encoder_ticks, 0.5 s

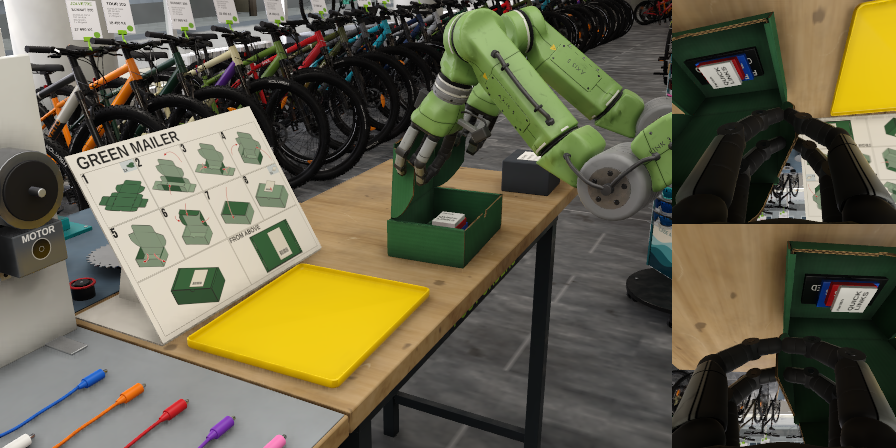R joints -11 -8 46 92 128 133 44, 544 -121 995, 41 4 -91, -10 100 0, 0, tips 19 -8 130, 18 5 130, -18 6 131, -18 -11 132. L joints -11 -2 38 99 123 142 36, 542 114 1009, 42 -6 -91, 15 99 1, 0, tips 19 6 146, 18 -7 146, -18 -5 145, -18 12 148. Torso joints 747. Base. Camera 51 1203 1341, 49 -81 -34, -86 -50 -4
1927,1954,2577,3090,3509,3566,2554,0,19,-8,130,18,5,130,-18,6,131,-18,-11,132,1922,2024,2476,3175,3452,3660,2461,0,19,6,146,18,-7,146,-18,-5,145,-18,12,148,747,0,0,2048

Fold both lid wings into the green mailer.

1820,1995,2543,3072,3355,3583,2826,0,19,-7,130,18,2,129,-18,3,129,-18,-5,129,1810,2060,2447,3156,3294,3675,2722,0,19,3,145,18,-4,145,-18,-3,145,-18,3,145,746,0,0,2048
